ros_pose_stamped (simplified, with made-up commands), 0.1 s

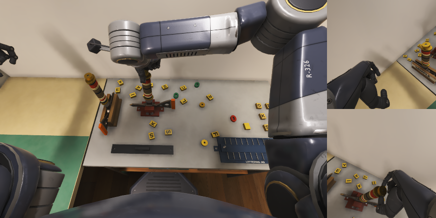R 466 75 1018, 0 0 -100, 98 -19 0, 15, tips 13 26 107, 18 67 107, 6 45 62, -10 43 56, -22 42 51. L 420 500 1078, -1 -9 -100, -98 18 0, 26, tips 16 -19 107, 16 -75 108, 6 -44 74, -10 -40 66, -21 -39 59. Base. Head 1 60. Camera 100 4 1404, 50 1 -87, 2 -100 0
right_pose: {position: {x: 0.4657, y: 0.0752, z: 1.0176}, orientation: {x: 0.770, y: 0.638, z: -0.001, w: 0.001}}
right_gripper: {position: 0.0149}
right_thumb: {thumb_x: 0.0129, thumb_y: 0.0260, thumb_z: 0.1068}
right_index: {index_x: 0.0181, index_y: 0.0672, index_z: 0.1074}
right_middle: {middle_x: 0.0062, middle_y: 0.0446, middle_z: 0.0624}
right_ring: {ring_x: -0.0098, ring_y: 0.0432, ring_z: 0.0558}
right_little: {little_x: -0.0218, little_y: 0.0421, little_z: 0.0510}
left_pose: {position: {x: 0.4195, y: 0.4996, z: 1.0783}, orientation: {x: 0.642, y: -0.766, z: 0.030, w: 0.034}}
left_gripper: {position: 0.0258}
left_thumb: {thumb_x: 0.0164, thumb_y: -0.0187, thumb_z: 0.1067}
left_index: {index_x: 0.0164, index_y: -0.0754, index_z: 0.1080}
left_middle: {middle_x: 0.0062, middle_y: -0.0436, middle_z: 0.0742}
left_ring: {ring_x: -0.0099, ring_y: -0.0399, ring_z: 0.0660}
left_little: {little_x: -0.0211, little_y: -0.0392, little_z: 0.0594}
base: {forward: 0.0000, left: 0.0000, turn_left: 0.000}
head: {pan: 0.016, tilt: 1.047}

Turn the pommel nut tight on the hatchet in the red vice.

right_pose: {position: {x: 0.4673, y: 0.0746, z: 1.0176}, orientation: {x: 0.644, y: 0.765, z: 0.000, w: -0.001}}
right_gripper: {position: 0.0206}
right_thumb: {thumb_x: 0.0149, thumb_y: 0.0220, thumb_z: 0.1063}
right_index: {index_x: 0.0171, index_y: 0.0718, index_z: 0.1077}
right_middle: {middle_x: 0.0062, middle_y: 0.0436, middle_z: 0.0679}
right_ring: {ring_x: -0.0098, ring_y: 0.0412, ring_z: 0.0597}
right_little: {little_x: -0.0213, little_y: 0.0406, little_z: 0.0535}
left_pose: {position: {x: 0.4195, y: 0.4991, z: 1.0785}, orientation: {x: 0.642, y: -0.766, z: 0.029, w: 0.033}}
left_gripper: {position: 0.0254}
left_thumb: {thumb_x: 0.0162, thumb_y: -0.0191, thumb_z: 0.1075}
left_index: {index_x: 0.0168, index_y: -0.0754, index_z: 0.1081}
left_middle: {middle_x: 0.0062, middle_y: -0.0437, middle_z: 0.0739}
left_ring: {ring_x: -0.0099, ring_y: -0.0398, ring_z: 0.0660}
left_little: {little_x: -0.0208, little_y: -0.0393, little_z: 0.0594}
base: {forward: 0.0000, left: 0.0001, turn_left: 0.000}
